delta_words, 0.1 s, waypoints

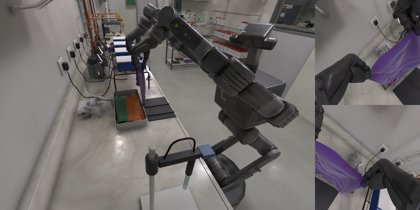R -124 250 837, -1 100 -1, -95 -1 -30, 0, tips 14 37 125, 21 51 126, 4 48 126, -13 47 122, -28 49 110. L -68 249 638, -5 100 0, 100 5 3, 0, tips 16 -40 126, 21 -54 127, 4 -49 126, -13 -48 122, -28 -49 110. Base. Camera 547, 1 57 82, 100 -2 0

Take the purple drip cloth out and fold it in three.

R away 2 tipaway 0 open 1t502516495i499490496m501496498r500500500l500501500 L left 1 down 1 away 2 tipaway 0t500483494i500511496m500505497r500500500l500500500 B500500500
